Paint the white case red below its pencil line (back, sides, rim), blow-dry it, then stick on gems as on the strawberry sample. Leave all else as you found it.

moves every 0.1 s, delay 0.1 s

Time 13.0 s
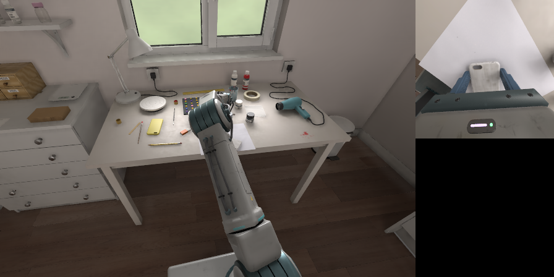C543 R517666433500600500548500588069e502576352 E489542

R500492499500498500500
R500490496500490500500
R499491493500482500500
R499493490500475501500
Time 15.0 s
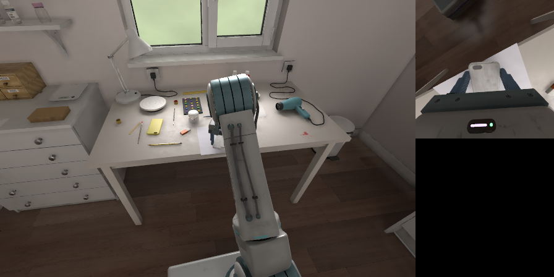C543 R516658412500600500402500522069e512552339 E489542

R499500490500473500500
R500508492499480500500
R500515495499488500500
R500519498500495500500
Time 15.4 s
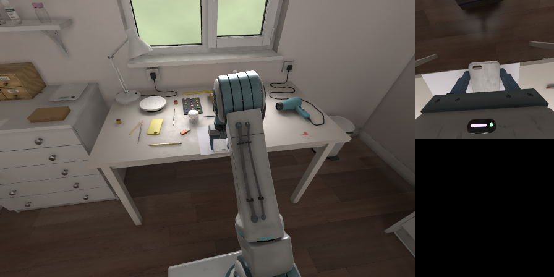C543 R516661408500600499401500487069e516550338 E489542

R500517500
R500511500
R500506500
hold
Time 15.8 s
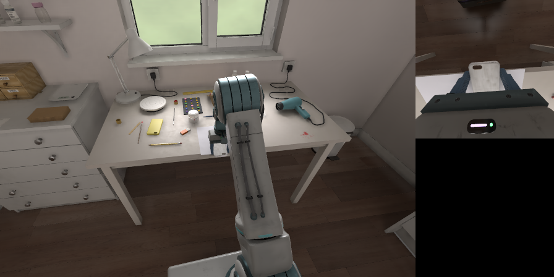C543 R515666408500600500401500486069e516552339 E489542

hold
hold
R500501500
hold
R500502500
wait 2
R500502500500500501510
R500502500500500501508
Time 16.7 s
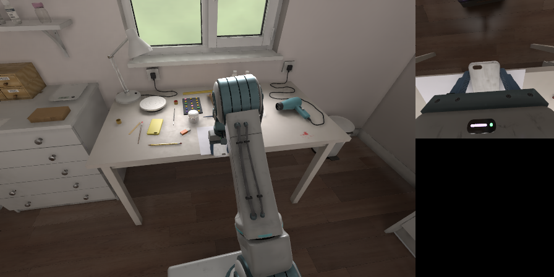C543 R515667408500600500401500486069e516552340 E489542

hold
hold
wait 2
R500501500499500500509
hold
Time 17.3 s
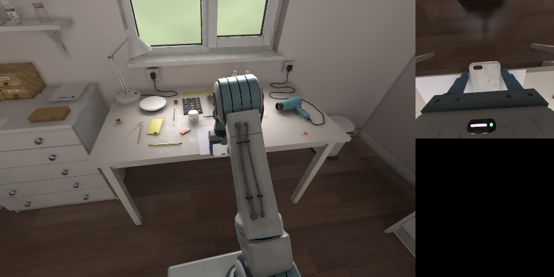C543 R516667408500600501401500486077e516552340 E489542

hold
hold
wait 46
R500497500
R500489499501499500500
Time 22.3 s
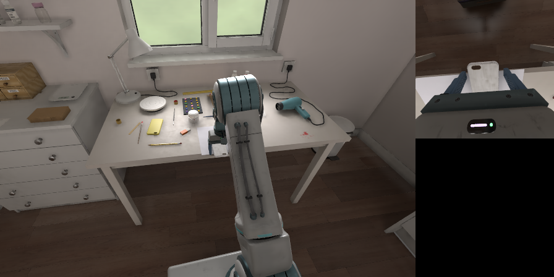C543 R516667408500600500401500486086e516553340 E489542

R501481498503497498500
R502477495507494495500
R503480493511490492496
R504488490515487489500
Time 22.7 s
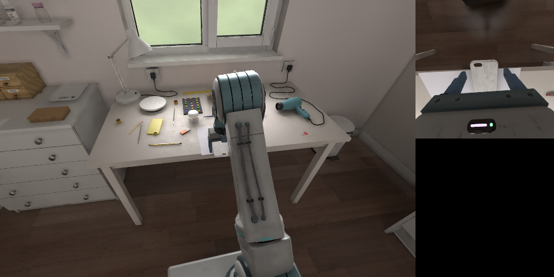C543 R516660407503600505402504482086e515548335 E489542

R506496490517486487493
R505501490517485487500
R505503490517485487494
R504504489517485487500
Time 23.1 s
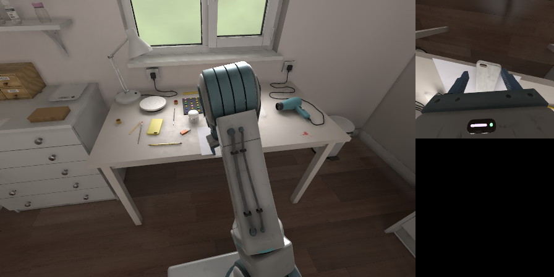C543 R518658403518593532411529464069e504540321 E489542

R503504489517485487493
R502503490517485487500
R502501490517485487494e429532477
R502500490517485487500
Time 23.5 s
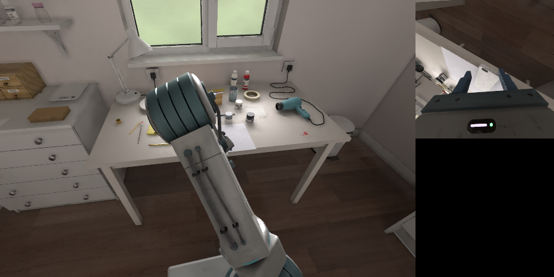C543 R519659399523580555425551457063e485544314 E489542

R503500491518486487494
R502501492518485487500
R500502495518485487496
R500503499518485488500
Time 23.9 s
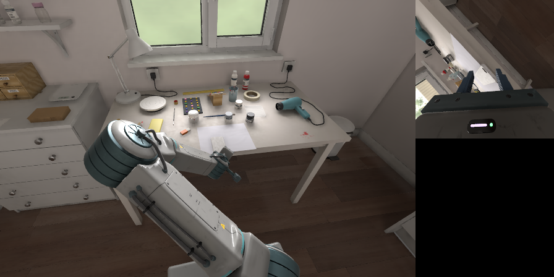C543 R520659394522559577446574459051e459564307 E489542

R499505502517485487497
R498506504517485487500
R497507504517485488497
R497507504518485488500
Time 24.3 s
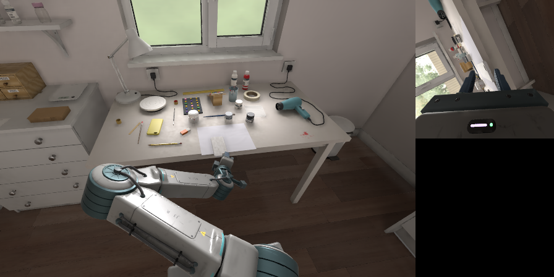C543 R519661395512535593470590470044e445594307 E489542

R497507503518485488497
R497507503517485487500
R497506502514487489500
R498504501511490492500
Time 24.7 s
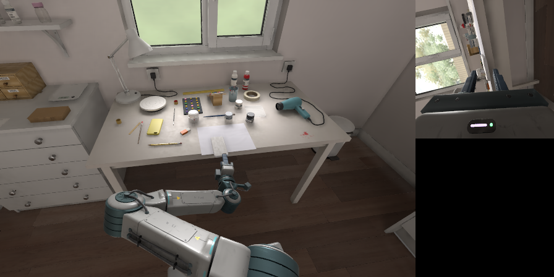C543 R518664396495510599491599490038e444626310 E489542

R499502500507494496500
hold
hold
hold
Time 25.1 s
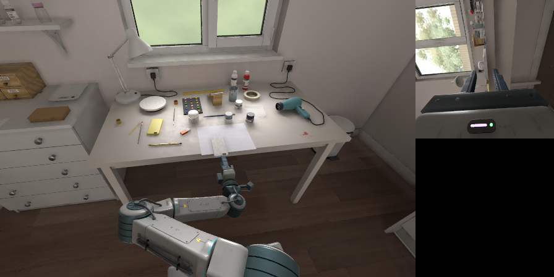C543 R517665396486500599500600500038e446638311 E489542

R500501500
hold
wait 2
R499500503
R499500507
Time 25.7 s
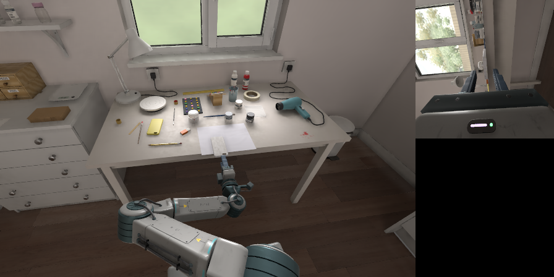C543 R517665396486500599499600500038e446638311 E489542

R498501513
R498501516
R498501516
R499500514500500499500
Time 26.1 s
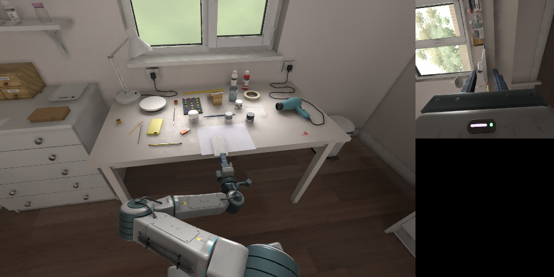C543 R516666401486500599499600500038e447637313 E489542

R498500510
R499500506
hold
R500500501
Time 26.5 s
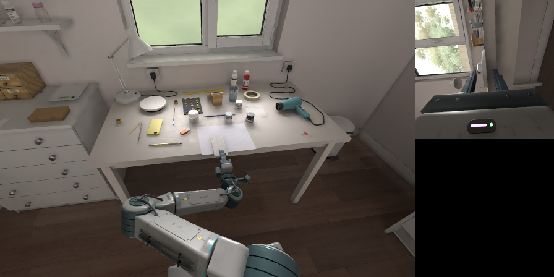C543 R516666405486500599500600500038e448637315 E489542

hold
hold
R500500500500500500496
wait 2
R500500500500500500496
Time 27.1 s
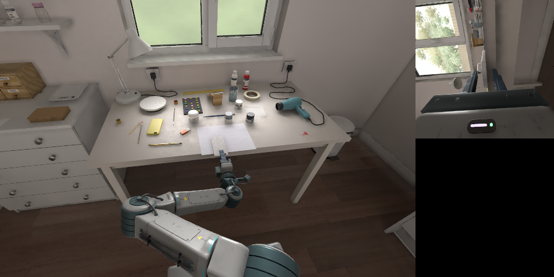C543 R516666406486500599500600500034e448637314 E489542

hold
R500500500500500500496
hold
R501500500500500500496
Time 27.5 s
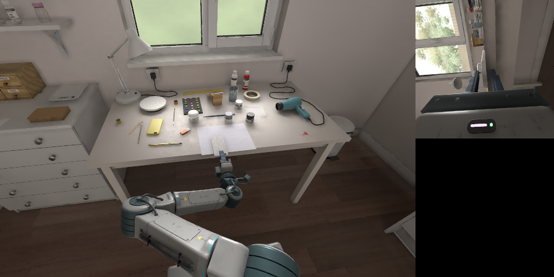C543 R516666406486500599500600500026e448637314 E489542

hold
R500500500500500500496
hold
R500499500500500501496
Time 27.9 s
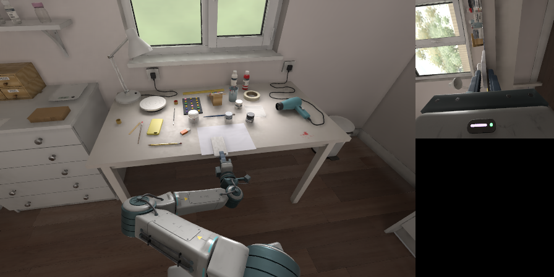C543 R516666406486500599500600500018e448637314 E489542

hold
R500500500500500500496
hold
R500500500500500500497
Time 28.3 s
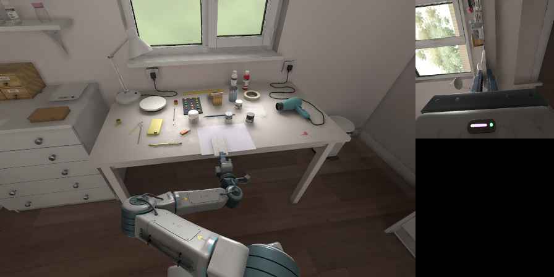C543 R516666406486500599500600500009e448637315 E489542

hold
hold
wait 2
R500494500
R500486500
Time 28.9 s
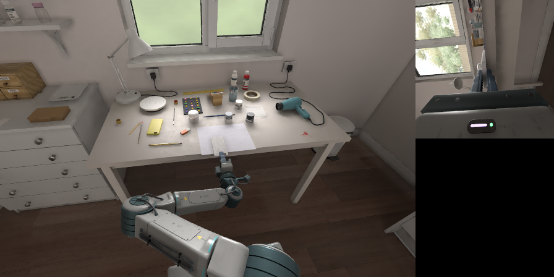C543 R516666406486500599500600500009e448637315 E489542

R500473500e496486498
R500464500
R500462500
R501469500500500502500
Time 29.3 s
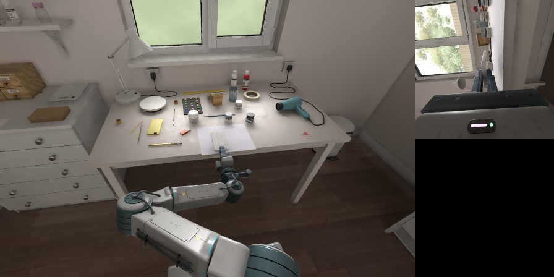C543 R516654406486500599500600500009e446631314 E489542

R501482500498500512500
R500493500497500524500
R500499500495500538500e510458518
R500501500493500547500
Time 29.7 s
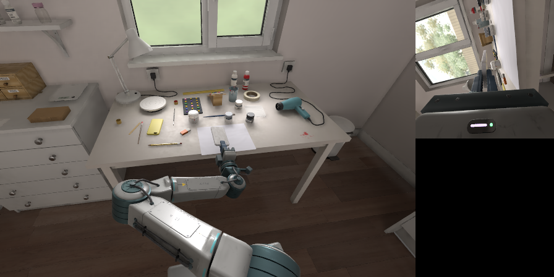C543 R516647405486500599468595496008e448614319 E489542

R500500500492500552500
R499500500492500554500
R500500500492500556500e533447524
R500500501492500556500
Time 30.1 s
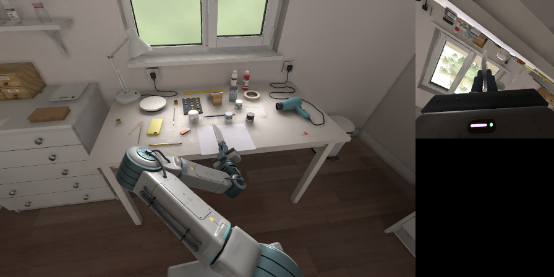C543 R516647405486500599416553488008e456596327 E489542

R500500500492500555500
R500500500492500555500e542462519
R500500500492500556500
R499500500492499556500e543472515
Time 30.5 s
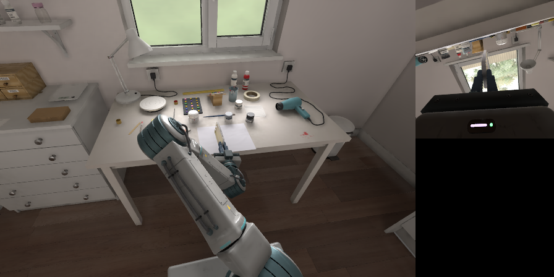C543 R516648405486500599404474487008e472577335 E489542

R500499500492499555500
R500500500492500554500e541479511
R500499500493500552500
R500500500493500548500
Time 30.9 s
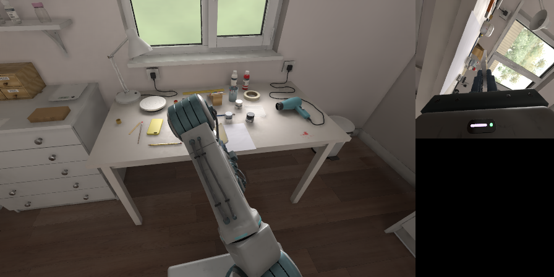C543 R516647405486500599452413493008e490566341 E489542

R500500500494500537500e526491505
R500502500496499526500
R499509500498499513500
R501518500
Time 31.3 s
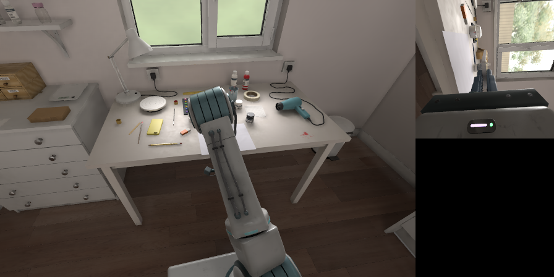C543 R516648406486500599499400500008e502562344 E489542

R500529500500500500500
R500537500e494539521
R500534500e494536517
R500525500
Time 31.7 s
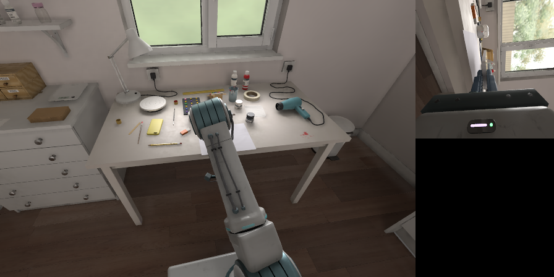C543 R516660405486500599500400500008e501573350 E489542

R500514500
R500508500
hold
hold
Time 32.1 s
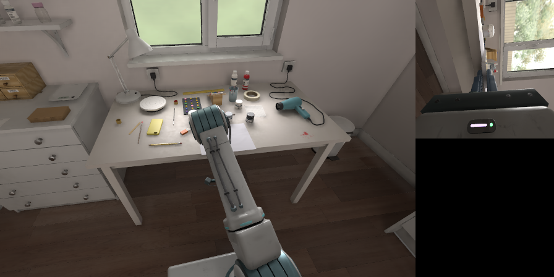C543 R516666406485500599500400500008e501581354 E489542

hold
R500500500500500500513
hold
hold
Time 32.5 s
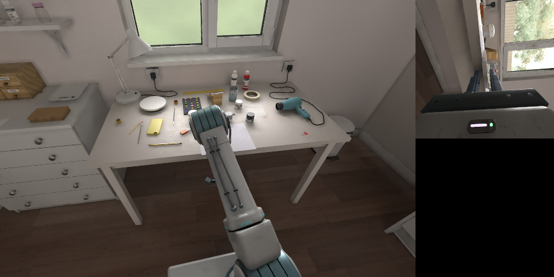C543 R516666406485500599500400500021e501581354 E489542

hold
R500500500500500500513
hold
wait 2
R501499496
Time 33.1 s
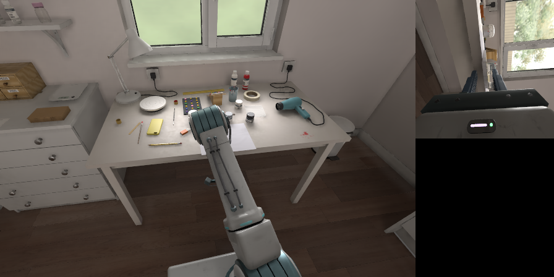C543 R516666406485500599500400500034e501582354 E489542

R502499489
R503500484
R503500482
R502500486
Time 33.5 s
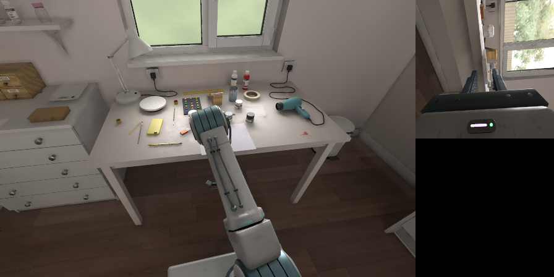C543 R517666401485500599500400500034e501582354 E489542

R501500493
hold
hold
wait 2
R495496499497500496497
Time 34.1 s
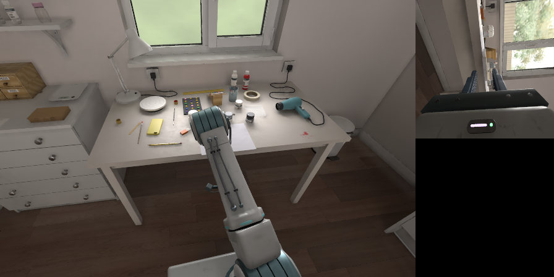C543 R517666398485500599500400500034e501583355 E489542

R490491499493501491493
R482483498489501484500e478452466
R476479497485500478500
R469475495483498476500
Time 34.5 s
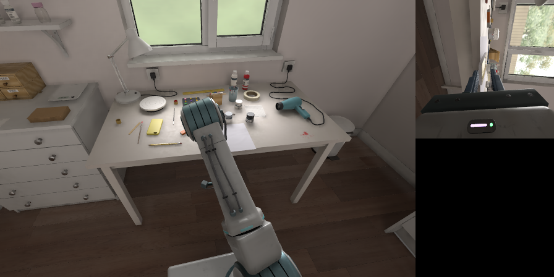C543 R510660397488517598479403515027e494565342 E489542

R466475494482497475500
R463476494482496475500
R460476493483494476500
R457478492482492477500
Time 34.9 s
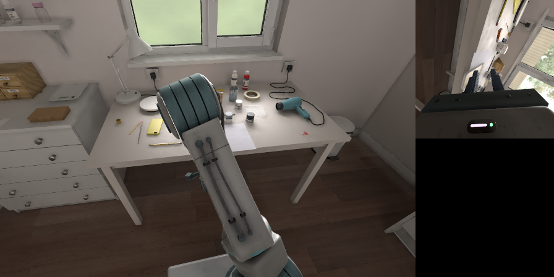C543 R495649395494544590446423534027e492541314 E489542

R454482492482490477500e493478446
R451487492482488478500
R449493491482486479500
R447499490482484481500
